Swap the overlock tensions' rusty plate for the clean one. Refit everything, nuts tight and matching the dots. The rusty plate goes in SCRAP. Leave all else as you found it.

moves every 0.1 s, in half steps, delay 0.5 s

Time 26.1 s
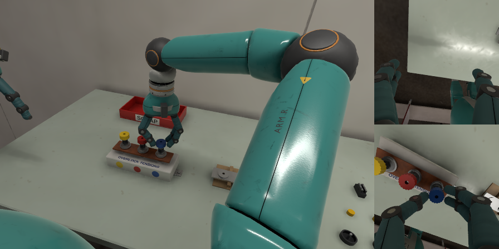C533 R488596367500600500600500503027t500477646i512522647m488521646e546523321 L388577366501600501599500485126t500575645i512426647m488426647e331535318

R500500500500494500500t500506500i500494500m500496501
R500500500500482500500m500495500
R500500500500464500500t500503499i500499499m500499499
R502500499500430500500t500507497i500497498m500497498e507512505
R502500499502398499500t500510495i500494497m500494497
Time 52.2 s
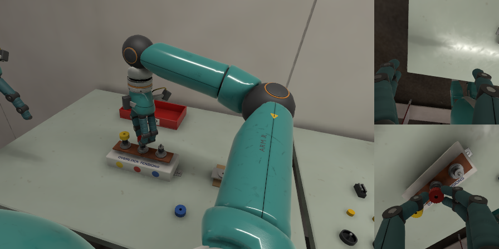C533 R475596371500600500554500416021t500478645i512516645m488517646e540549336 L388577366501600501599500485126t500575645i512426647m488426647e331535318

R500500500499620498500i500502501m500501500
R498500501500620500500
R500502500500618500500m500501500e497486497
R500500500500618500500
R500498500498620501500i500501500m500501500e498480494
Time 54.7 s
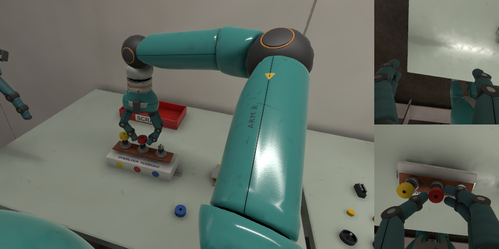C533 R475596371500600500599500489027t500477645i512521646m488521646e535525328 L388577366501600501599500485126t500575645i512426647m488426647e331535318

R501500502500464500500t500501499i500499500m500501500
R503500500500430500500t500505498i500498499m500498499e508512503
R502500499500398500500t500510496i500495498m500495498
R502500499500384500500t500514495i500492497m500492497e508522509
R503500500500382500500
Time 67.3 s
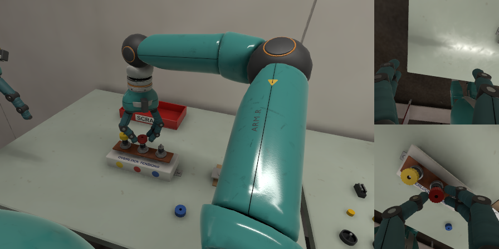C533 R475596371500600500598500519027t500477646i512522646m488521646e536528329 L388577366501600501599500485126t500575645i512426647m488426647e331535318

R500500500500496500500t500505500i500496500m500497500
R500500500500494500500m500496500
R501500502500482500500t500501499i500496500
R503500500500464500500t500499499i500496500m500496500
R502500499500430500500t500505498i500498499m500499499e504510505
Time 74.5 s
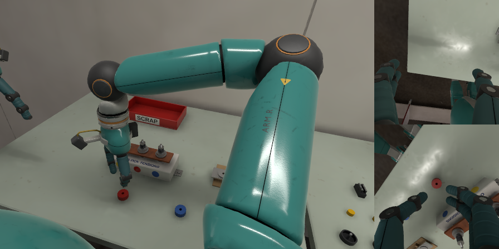C533 R467597341500600500469500595033t500475645i512525647m488525647e539523326 L388577366501600501599500485126t500575645i512426647m488426647e331535318

R485502593500608500500e445502516
R488514577500604500500e449506515
R490528559500600500500e457510514
R493534535500576500500e472510511
R498534513503546500500
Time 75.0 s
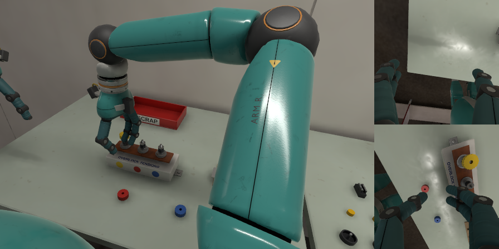C533 R464589359500600500566500575033t500475645i512525647m488525647e528519326 L388577366500600501599500485126t500575645i512426647m488426647e331535318

R501522502503522500500
hold
hold
hold
R500500500500498500500t500504500i500495500m500494500
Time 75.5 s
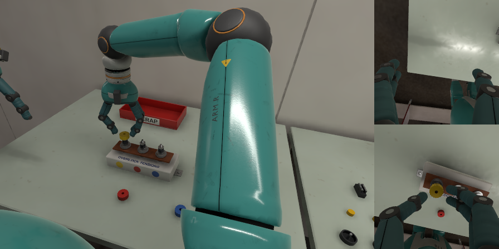C533 R461595375500600499600500500033t500475645i512525647m488525647e519521330 L388577366501600501599500485126t500575645i512426647m488426647e331535318

R500500500500496500500
R500502500500496500500t500504500i500495500m500494500
R500500500500494500500t500504500i500495500m500494500
R500500500500484500500t500499500i500495500
R500500500500468500500t500506498i500495498m500495498
R500500500500432500500t500514495i500491497m500490496e508512506
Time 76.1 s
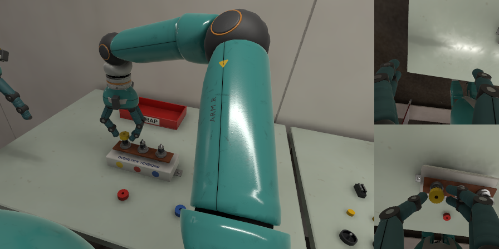C533 R462597375500600500600500495029t500476645i512523647m488522647e519521330 L388577366501600501599500485126t500575645i512426647m488426647e331535318

R500500500500400500500t500515495
R500500500502386499500t500515494i500491496m500490496
R501498502501382502500e514522509
R501498502500380500500t500516494i500489496m500488495
R501498502502380499500i500490497m500488496
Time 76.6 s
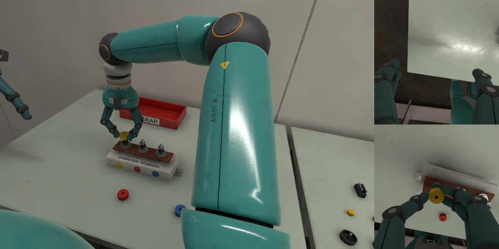C533 R462597375500600500599500515019t500480645i512516646m488516647e520523331 L388577366501600501599500485126t500575645i512426647m488426647e331535318

R501498502501382502500t500518493i500488496m500487495e512520508
R501498502501382502500t500519492i500487495m500486494
R500500500503380500500t500520492m500485494
R500498500502380499500t500519492m500486494e505518506
R501498502500382500500t500516494i500489496m500488496
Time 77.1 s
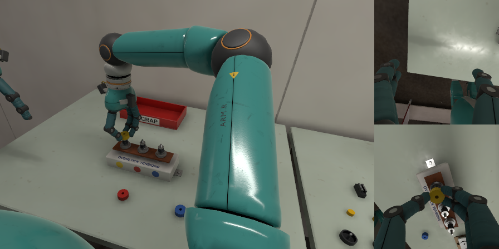C533 R461597374500600500532500595017t500481645i512515645m488515646e523530334 L388577366501600501599500485126t500575645i512426647m488426647e331535318

R500500500500382500500t500512495i500491497m500490496e501516507
R500498500500380500500i500492497
R500500500500380500500t500511496i500492497m500491497
R500500500501380502500t500512496e502516506
R500500500501380502500
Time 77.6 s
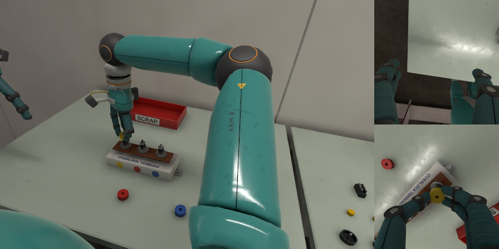C533 R462597374500600500429500570016t500482645i512515646m488515646e525536336 L388577366501600501599500485126t500575645i512426647m488426647e331535318

R499498498503382500500
R499500498502382499500t500510496i500492497e500510503
R499500498500380500500i500493498
R499500498500380500500m500491497
R502500499500380500500t500512495i500492497m500491496e503514503
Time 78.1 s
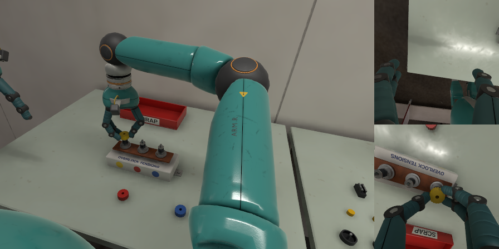C533 R462597375500600500406500466017t500482645i512516646m488516647e527541338 L388577366501600501599500485126t500575645i512426647m488426647e331535318

R502500499500380500500t500514495i500491497m500490496
R502500499501382502500t500515494i500490496m500488495e504510502
R502500499501390502500t500516494
R502500499502430499500
hold
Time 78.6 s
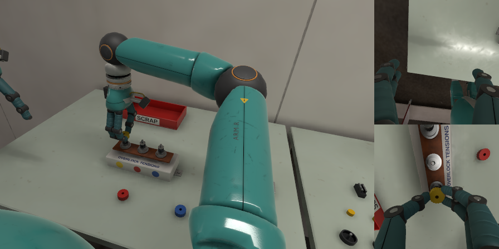C533 R461597375500600500489500401017t500481645i512516646m488515647e527545339 L388577366501600501599500485126t500575645i512426647m488426647e331535318

R502500499500496500500
hold
hold
R502498499500502500500t500512495i500493497m500491497
R502498499500504500500t500504499i500497499m500497499
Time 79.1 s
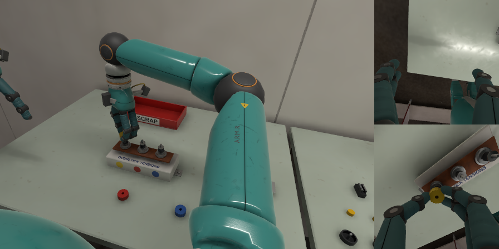C533 R461597375500600500568500426017t500481645i512515646m488515646e527547339 L388577366501600501599500485126t500575645i512426647m488426647e331535318

R502500499500506500500t500499500i500501500m500501500
R502500499500508500500t500498500i500502500m500502500
R500500500500520500500t500497500i500503500m500503500
R500500500500536500500
R500500500499570498500i500502500e502490496
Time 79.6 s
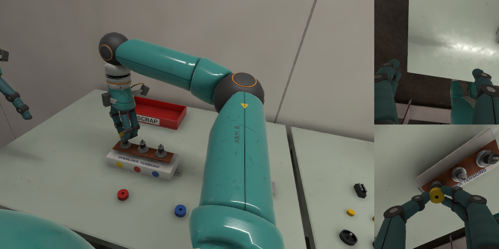C533 R461597375500600500569500427017t500481645i512515646m488515646e527547339 L388577366501600501599500485126t500575645i512426647m488426647e331535318

R500500500497602500500t500501500
R501498502500616500500e499482496
R501500502500618500500
R500500500500618500500i500501500m500502500
R500500500498618501500e497484497
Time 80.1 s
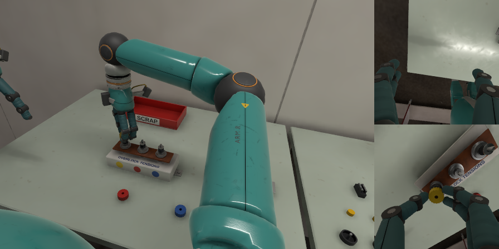C533 R461597374500600500550500414024t500477646i512518646m488518646e527547339 L388577366501600501599500485126t500575645i512426647m488426647e331535318

R499500498498618501500i500501500
R500500500499618498500i500501500m500501500e496484495
R500500500499618498500t500499500i500501500m500501500
R498498501498620501500e498482494
R500500500498618501500
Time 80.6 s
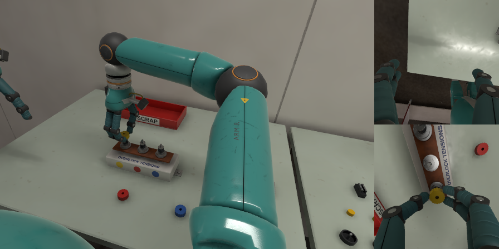C533 R462597375500600500438500421024t500478645i512519646m488520647e527542338 L388577366501600501599500485126t500575645i512426647m488426647e331535318

R500500500500618500500i500501501e496478493
R500500500499618498500
R500498500498618501500e498478491
R500500500498618501500
R500500500500618500500e495478491
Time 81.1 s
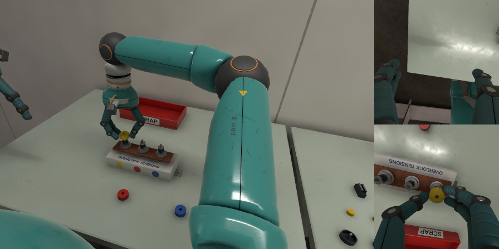C533 R461597375500600500402500521026t500477646i512520646m488521647e526538337 L388577366501600501599500485126t500575645i512426647m488426647e331535318

R500500500499618498500
R500500500499618498500e489476491
R500500500500618500500
R499500498500620500500e491476489
R500500500498618501500
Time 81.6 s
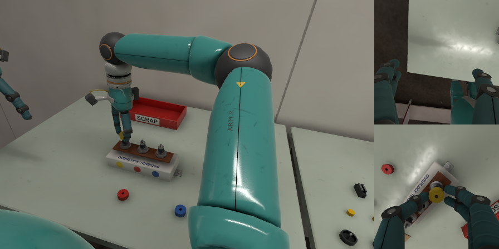C533 R462597375500600500476500597027t500477646i512522647m488521647e525532335 L388577366501600501599500485126t500575645i512426647m488426647e331535318

R498500501498618501500e487476488
R500500500500618500500
R500498500500610500500
R500498500500570500500
hold
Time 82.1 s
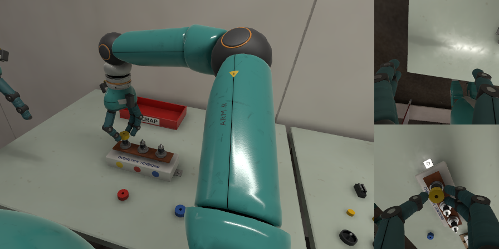C533 R462597375500600500577500564027t500477646i512522647m488521647e522526332 L388577366501600501599500485126t500575645i512426647m488426647e331535318

hold
R500500500500500500500
hold
Rt500504500i500495500m500496500
R500500500500498500500t500505500i500494500m500495500
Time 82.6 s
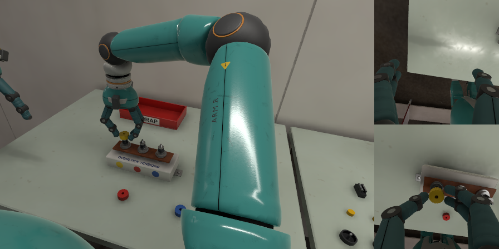C533 R462597375500600500600500494027t500477646i512522647m488521647e519522330 L388577366501600501599500485126t500575645i512426647m488426647e331535318

R500500500500494500500t500505500m500495500e496496498
R500500500500482500500t500502499i500499499m500499499
R500500500500464500500t500506497i500496498m500497498
R502502499500430500500t500510496i500493497m500494497
R502500499500398500500t500508497i500495498m500495498e512520511
R503498500500384500500t500508497i500494498m500494498
R501500502502382499500t500510497i500494498e514522509
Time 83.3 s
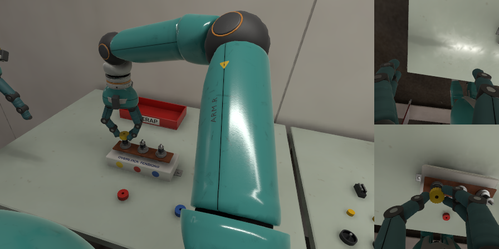C533 R461596375500600500600500498020t500480646i512517647m488518647e519521330 L388577366501600501599500485126t500575645i512426647m488426647e331535318

R501500502503382500500i500493498m500493499
R501498502500380500500t500512496i500493498m500493498e509520508
R501500502500380500500i500492497m500492497
R501500502500382500500
R501498502501382502500e511520506
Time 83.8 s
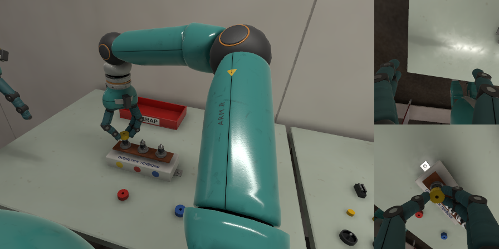C533 R461597374500600500562500579018t500481645i512516646m488517646e522527333 L388577366501600501599500485126t500575645i512426647m488426647e331535318

R501500502501380502500
R500500500503380500500e505516506
R500498500503382500500
R500498500500382500500
R500500500500380500500e498516507
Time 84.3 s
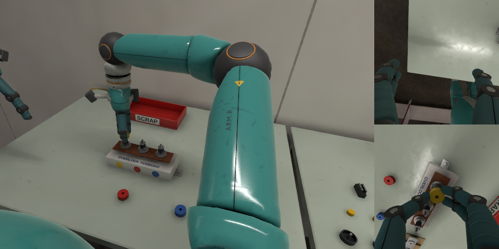C533 R461597374500600499466501594017t500481645i512515646m488516646e524533335 L388577366501600501599500485126t500575645i512426647m488426647e331535318

R500500500503380500500
R500498500503382500500
R500498500500382500500e500516506
R499500498500380500500
R499498498500380500500e500510503
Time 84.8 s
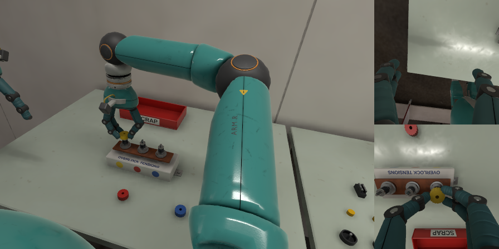C533 R462597375500600500400500499017t500482645i512516646m488517646e526539337 L388577366501600501599500485126t500575645i512426647m488426647e331535318

R499498498500382500500
R499500498501382502500
R500498497501380502500e503514503
R500498497500380500500
R502498499502388499500e497506503
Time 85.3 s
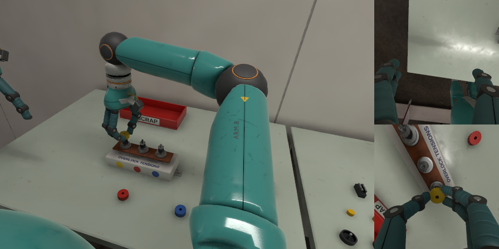C533 R462597375500600500447500415017t500482645i512516646m488517646e527543338 L388577366501600501599500485126t500575645i512426647m488426647e331535318

R502498499502432499500
R502500499500476500500
hold
hold
R502498499500504500500t500509496i500494498m500494498
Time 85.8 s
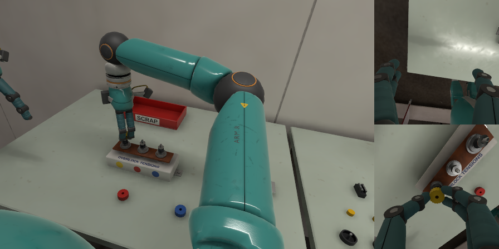C533 R461596375500600500553500415017t500481645i512515646m488516646e527547339 L388577366501600501599499485126t500575645i512426647m488426647e331535318

R502498499500508500500t500503499i500498500m500498500
R502500499500518500500t500499500i500501500m500501500
R502500499500536500500t500498500i500502500m500502500
R502500499500572500500t500498500i500503500m500503500
R500500500499602498500e499484496
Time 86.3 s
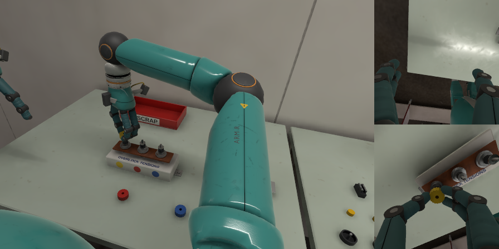C533 R461596375500600500569500428018t500481645i512516646m488516646e526547340 L388577366501600501599500485126t500575645i512426647m488426647e331535318

R500500500497616500500m500501500
R500500500500620500500
R500500500500620500500i500502500e500482494
R500500500500618500500m500501500
R500500500497618500500i500502500
